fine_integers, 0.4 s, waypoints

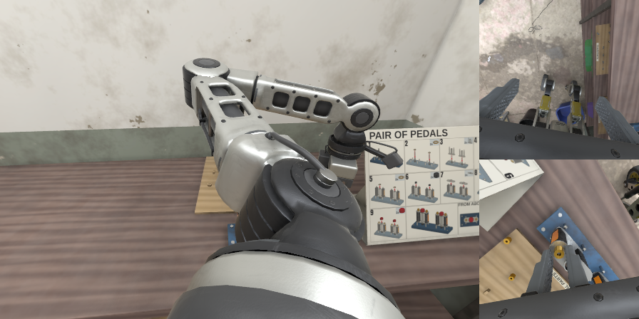R -52 -488 137, 0 0 -100, 11 99 0, 20. L 452 109 357, 0 0 -100, 0 -100 0, 110. Base. Head -74 32. Camera 64 -86 459, 23 -82 -52, -96 -27 0
-5162,-48761,13655,1777,31355,49,1957,45193,10871,35701,31408,19,8,11000,0,0,0,-12990,5499

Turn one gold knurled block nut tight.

-5106,-48775,13674,-11799,29094,-67,1957,45189,10827,35705,31409,18,11,11000,0,0,3,-12972,5499
